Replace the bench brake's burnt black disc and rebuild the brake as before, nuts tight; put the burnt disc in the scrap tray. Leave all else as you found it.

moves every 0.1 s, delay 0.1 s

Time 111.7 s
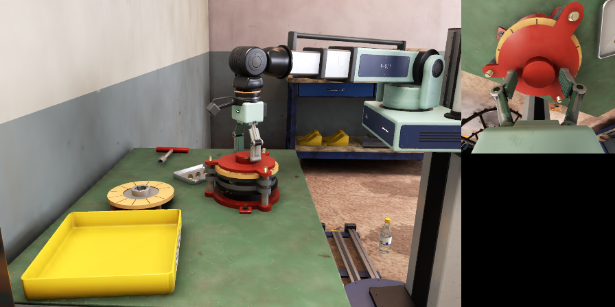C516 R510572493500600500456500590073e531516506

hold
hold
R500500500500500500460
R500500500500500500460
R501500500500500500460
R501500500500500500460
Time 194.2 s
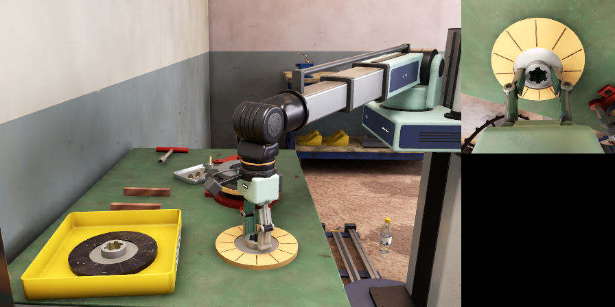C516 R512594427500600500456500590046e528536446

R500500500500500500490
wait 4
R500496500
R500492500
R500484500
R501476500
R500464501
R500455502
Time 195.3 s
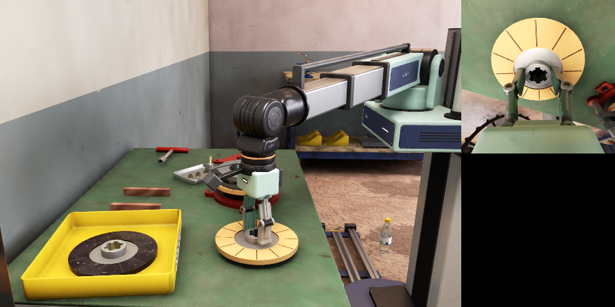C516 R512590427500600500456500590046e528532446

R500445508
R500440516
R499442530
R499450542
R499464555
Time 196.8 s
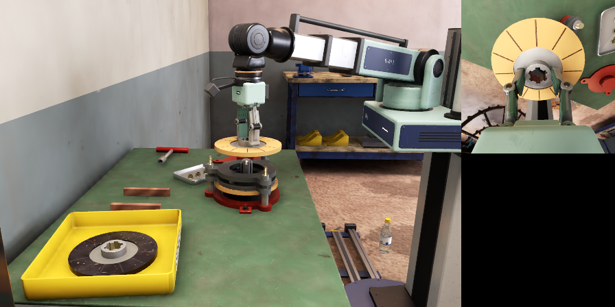C516 R510559486500600499456501590046e531506500

R499520512
R500511503
R500504500
hold
hold
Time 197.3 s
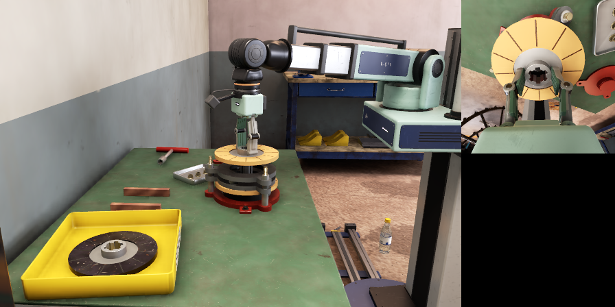C516 R509567493500600500456500590046e531512506

hold
R500500500
R500502500
R500504500
R500505500
R501505500
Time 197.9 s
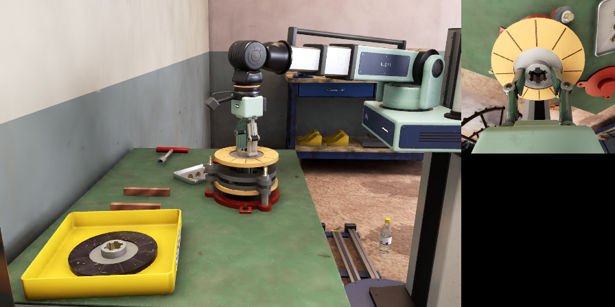C516 R509569493500600500456500590046e531514506

R501505500
R500506500
R500506500
R500506500
R500505501
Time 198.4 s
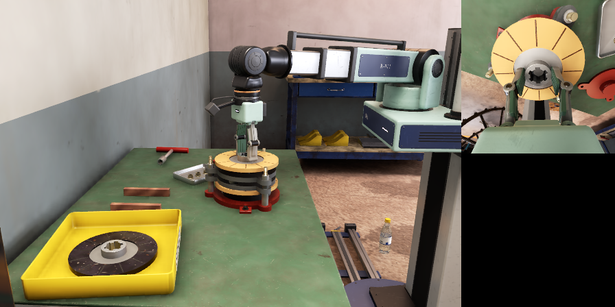C516 R509571493500600500456500590046e531516506

R500505500
R500505500
R500505500
R500505500
R500504500
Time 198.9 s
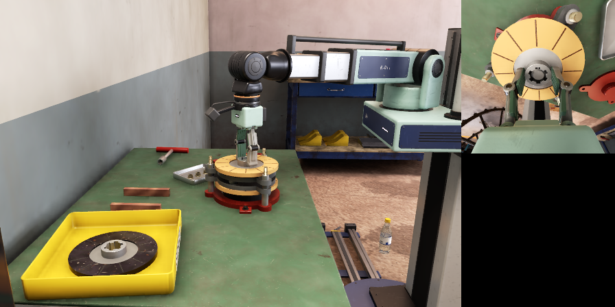C516 R509575493500600500456500590046e531519506

hold
hold
R500500500500500500500
hold
hold
R500499500
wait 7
R500500500500500500516
hold
hold
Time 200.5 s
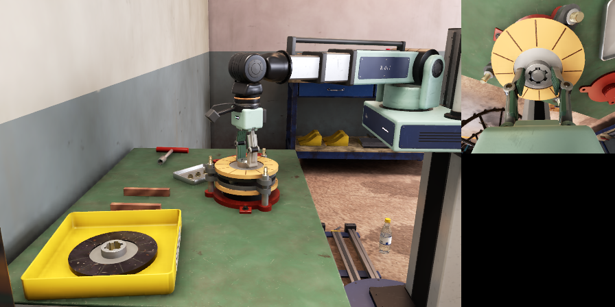C516 R509575493500600500456500590046e531519506

hold
hold
hold
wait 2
R500495500
R500489500
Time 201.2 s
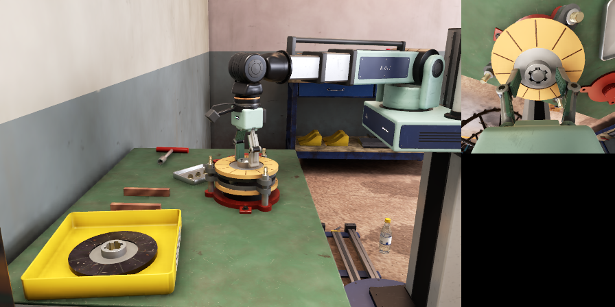C516 R509575493500600500456500590062e531519506

R500479500
R501471503500500500511
R501468517
R501470534
R502480553
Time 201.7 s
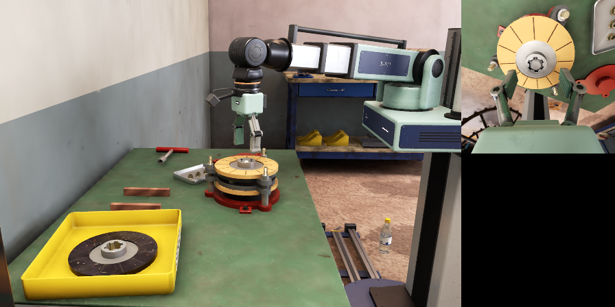C516 R510564497500600500456500590073e531510510

R503490564
R503497570
R503500571
R502501571
R503503571
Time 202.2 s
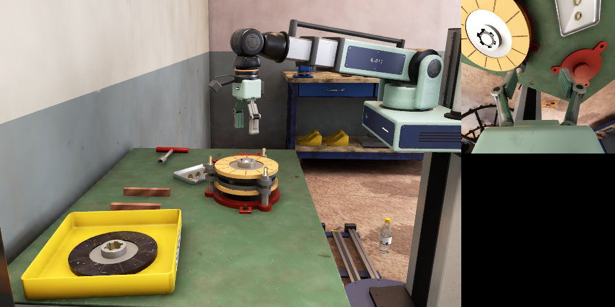C516 R510561523500600500456500590073e533508530

R503508571
R503515569
R502528563
R501540556
R501550542501499500500
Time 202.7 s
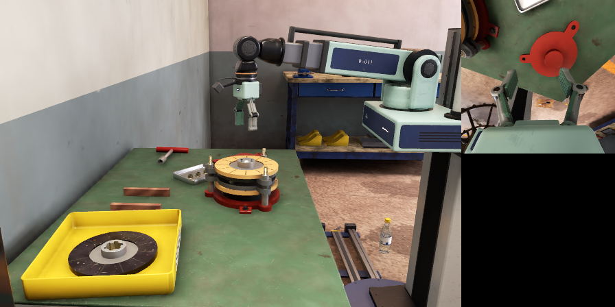C516 R512567552500600500456500590073e536512555

R501554529
R501548516
R501537508
R500521503
hold
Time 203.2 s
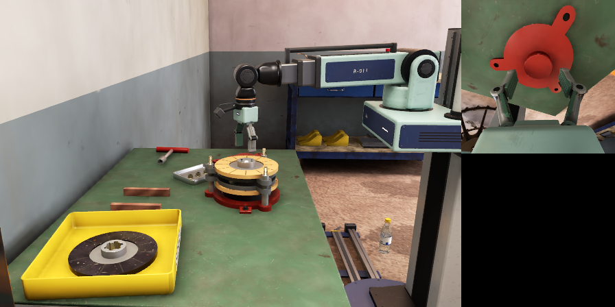C516 R512587563500600500455500590073e537528565

hold
hold
R500505499
R501510500
R501514500
R500513500
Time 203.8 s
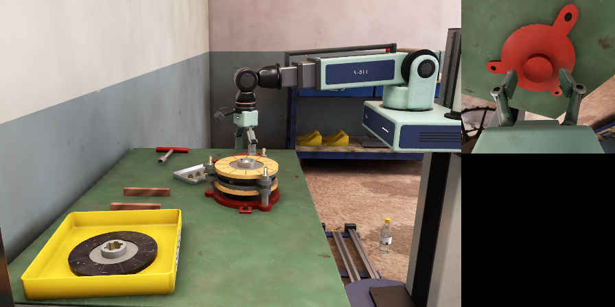C516 R512591563500600500456500590073e537532565

R500511500
R499509500
R500506500
hold
hold
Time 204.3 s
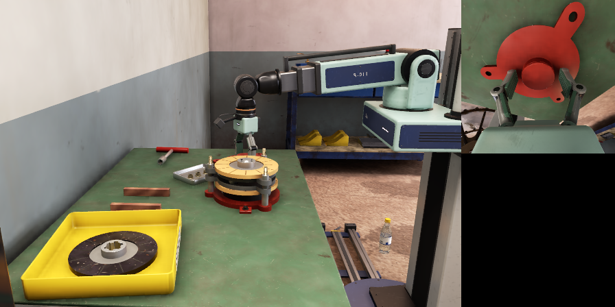C516 R512595563500600500456500590073e537535565

R500500500500500500460
R500500500500500500460
R500500500500500500460
R500500500500500500460
R500500500500500500490
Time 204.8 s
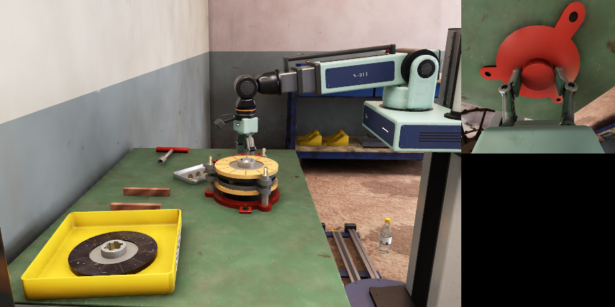C516 R512595563500600500456500590056e537535565

R500500500500500500490
R500500500500500500490
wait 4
R500496500
R500492500
R500484500
R501475500
R501464498
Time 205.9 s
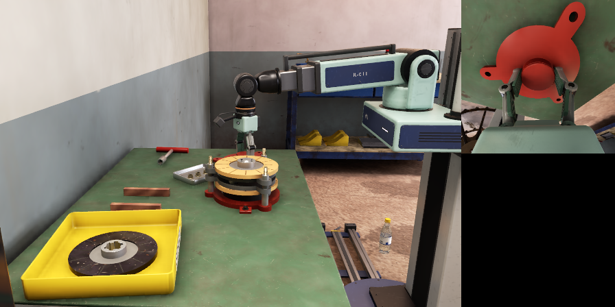C516 R512591563500600500456500590056e537532565

R500451495
R500441488
R499437479
R499443466
R498451454
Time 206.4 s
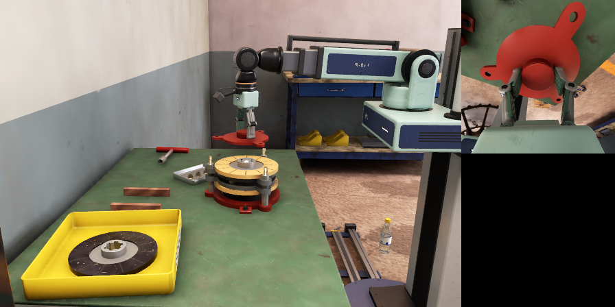C516 R512571558500600501456500590056e537518562

R498464443
R498474436
R498485433
R498492431499500500500
R498496431
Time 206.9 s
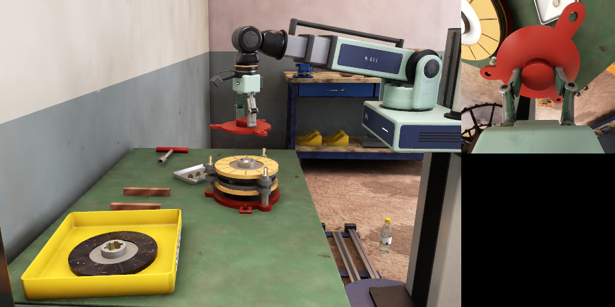C516 R511559533500600501456499590056e535506542

R498497430
R498497431
R498499432
R498506440
R498513451
